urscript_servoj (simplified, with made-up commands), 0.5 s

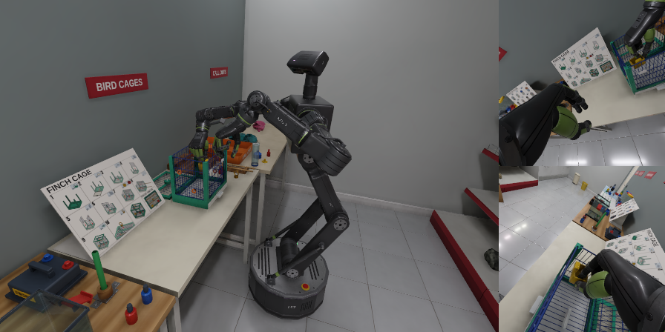R joints 83 -2 -82 57 100 -60 -17, 509 168 218, -16 5 -99, 27 96 0, 0, tips 15 41 124, 17 54 126, 6 45 62, -10 43 56, -22 42 50. L joints 141 96 -111 123 85 -85 27, 374 410 355, -1 0 -100, -100 0 1, 23, tips 15 -28 124, 23 -65 126, 6 -66 125, -10 -40 66, -21 -38 59. Torso joints 473. Base. Camera 285 1256 691, 1 -91 -41, -100 -3 5
right: servoj([1.4517, -0.0333, -1.4319, 1.0035, 1.7377, -1.0433, -0.3028])
right: rq_move(255)
right: set_thumb([0.015, 0.041, 0.124])
right: set_index([0.017, 0.054, 0.126])
right: set_middle([0.006, 0.045, 0.062])
right: set_ring([-0.010, 0.043, 0.056])
right: set_little([-0.022, 0.042, 0.050])
left: servoj([2.4537, 1.6755, -1.9385, 2.1439, 1.4777, -1.4807, 0.4697])
left: rq_move(195)
left: set_thumb([0.015, -0.028, 0.124])
left: set_index([0.023, -0.065, 0.126])
left: set_middle([0.006, -0.066, 0.125])
left: set_ring([-0.010, -0.040, 0.066])
left: set_little([-0.021, -0.038, 0.059])
set_torso([0.473])
set_base([0.000, 0.000, 0.0000])

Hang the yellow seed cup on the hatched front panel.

right: servoj([1.3327, 0.0700, -1.5413, 1.2023, 1.5662, -0.7449, -0.1416])
right: rq_move(254)
right: set_thumb([0.017, 0.050, 0.121])
right: set_index([0.018, 0.045, 0.123])
right: set_little([-0.021, 0.042, 0.050])
left: servoj([2.4540, 1.6757, -1.9382, 2.1429, 1.4782, -1.4809, 0.4687])
left: set_little([-0.021, -0.039, 0.059])
set_base([0.000, 0.000, -0.0002])
